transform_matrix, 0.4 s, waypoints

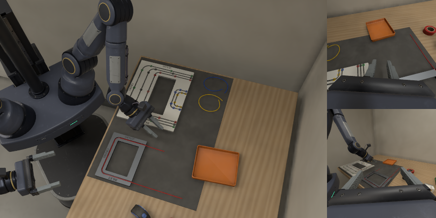R 416 -73 205, 23 97 -7, 97 -23 7, 110. L 436 323 91, 64 36 -68, 39 -91 -11, 30. Camera 1001 59 1316, -45 24 -86, 53 84 -4
right matrix: -0.048 0.971 0.232 0.416 0.084 -0.228 0.970 -0.073 0.995 0.066 -0.071 0.205; gripper: 0.110
left matrix: 0.662 0.388 0.641 0.436 0.192 -0.915 0.356 0.323 0.724 -0.112 -0.680 0.091; gripper: 0.030

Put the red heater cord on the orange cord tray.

right matrix: -0.049 0.972 0.232 0.416 0.084 -0.227 0.970 -0.073 0.995 0.067 -0.070 0.205
left matrix: 0.457 0.615 0.643 0.465 0.352 -0.789 0.504 0.296 0.817 -0.004 -0.577 0.034
